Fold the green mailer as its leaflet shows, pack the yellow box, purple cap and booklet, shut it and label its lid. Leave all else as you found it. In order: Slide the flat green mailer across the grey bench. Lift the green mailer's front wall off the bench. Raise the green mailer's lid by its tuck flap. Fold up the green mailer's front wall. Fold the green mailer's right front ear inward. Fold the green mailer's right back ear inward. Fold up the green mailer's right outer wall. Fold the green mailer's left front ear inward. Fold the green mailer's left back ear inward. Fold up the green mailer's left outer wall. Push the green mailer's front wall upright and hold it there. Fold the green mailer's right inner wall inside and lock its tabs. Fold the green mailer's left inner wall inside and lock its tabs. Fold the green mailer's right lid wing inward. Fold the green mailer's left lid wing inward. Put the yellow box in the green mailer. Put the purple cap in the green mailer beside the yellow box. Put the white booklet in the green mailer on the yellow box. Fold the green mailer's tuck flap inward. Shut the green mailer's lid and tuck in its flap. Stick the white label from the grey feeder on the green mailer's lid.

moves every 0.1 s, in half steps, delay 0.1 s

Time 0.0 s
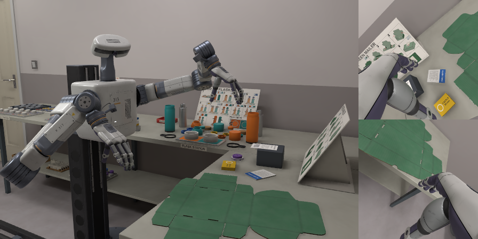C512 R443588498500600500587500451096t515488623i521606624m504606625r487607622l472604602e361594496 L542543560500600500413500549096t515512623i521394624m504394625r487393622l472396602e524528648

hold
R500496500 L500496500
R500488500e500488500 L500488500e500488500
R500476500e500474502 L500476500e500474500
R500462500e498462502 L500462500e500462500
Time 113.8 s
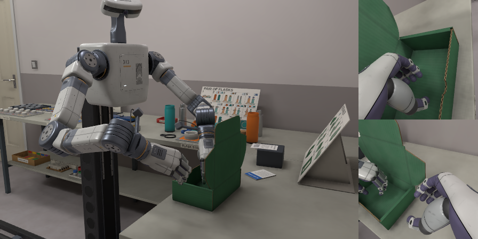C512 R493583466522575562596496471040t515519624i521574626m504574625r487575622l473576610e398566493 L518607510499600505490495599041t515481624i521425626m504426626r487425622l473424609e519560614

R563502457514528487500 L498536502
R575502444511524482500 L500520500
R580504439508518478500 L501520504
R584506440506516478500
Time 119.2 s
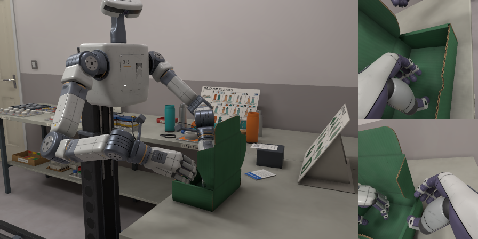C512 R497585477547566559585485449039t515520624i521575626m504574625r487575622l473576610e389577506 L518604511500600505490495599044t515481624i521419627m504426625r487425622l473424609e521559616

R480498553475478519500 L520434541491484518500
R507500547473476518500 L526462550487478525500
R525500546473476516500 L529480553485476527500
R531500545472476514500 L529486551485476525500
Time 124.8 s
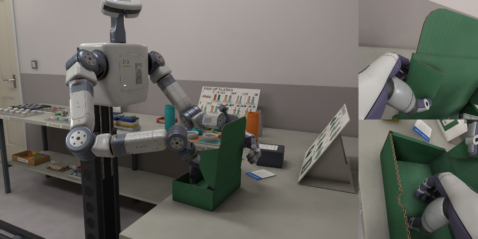C512 R517615507498600498594502533040t515519624i521574625m504575625r487575622l473576610e415573501 L551585507468556424415517549044t517485625i521425625m504426625r487425622l473424609e512574631

L504504499t500495500
L494504509t500494500
Rm501499500 L483504526t500494500
L473504540t499495500
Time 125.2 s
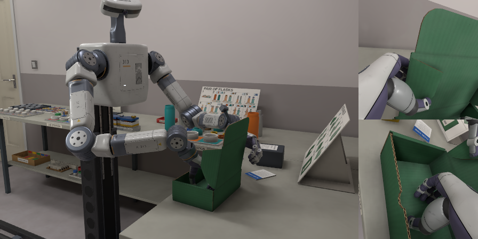C512 R517615507498600498594502533040t515519624i521574625m504575625r487575622l473576610e415573502 L551585507468556424415518549042t516483625i521425625m504426625r487425622l473424609e512574631

L483504558
Ri500513501 L500504571
L510504580
L509504578t499501500
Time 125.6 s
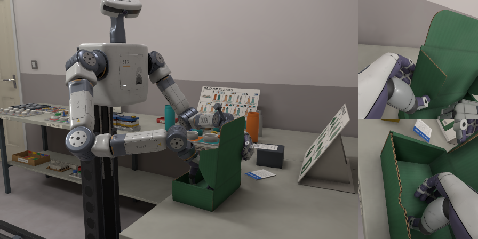C512 R516615507498600499594502533040t515519624i521574625m505574625r487575622l473576610e415573502 L547585519468556424414518549038t516478625i521425625m504426625r487425622l473424609e509579642

L506504560t499502500
Rm499500500 L504504538
L503504516t500502500
hold
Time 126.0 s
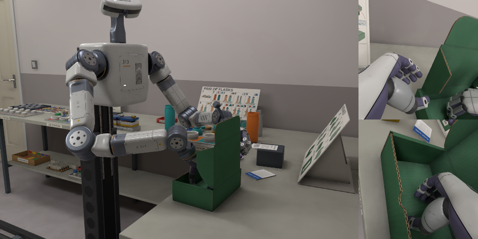C512 R516615507498600498594502533040t515519624i521574625m505574625r487575622l473576610e415573501 L548585533468556424414518549039t515479625i521425625m504426625r487425622l473424609e509579655

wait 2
Ri501513501
hold
L505504497
hold
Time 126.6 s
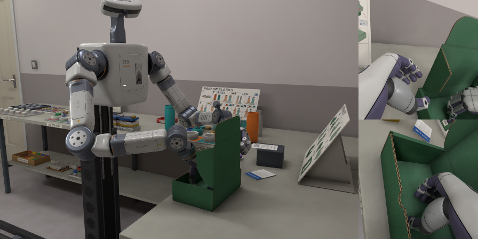C512 R516615507498600499594502533040t515519624i521574625m504574625r487575622l473576610e415573501 L548585533468556424415518549040t515481625i521425625m504426625r487425622l473424609e509579656

hold
hold
R498522500 L500502502504500499500t500511500i500490500m500489500r500490500l499489500
R500518500 L496502509507500496500t500523500i500478500m500479500r500478500l499479497
R500510502 L487500519515500495500t500524500i500477500m500478500r500477500l499479495
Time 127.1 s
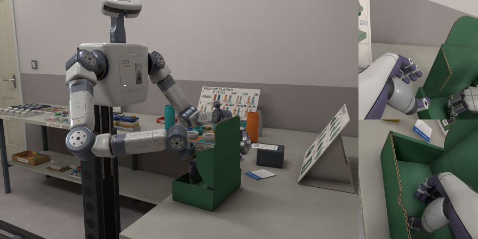C512 R516615507498600499594502533040t515519624i521574625m504574625r487575622l473576610e415573501 L548585534468558425415517549050t515485625i521421625m504421625r487420622l472418610e509579656

R500496502 L479496527523500493500i500485500m500484500
R498462500 L472494534529500490500i500494500
R493424495 L467492539532498487500
R486396493500504500500i500492499 L466492544534498487500
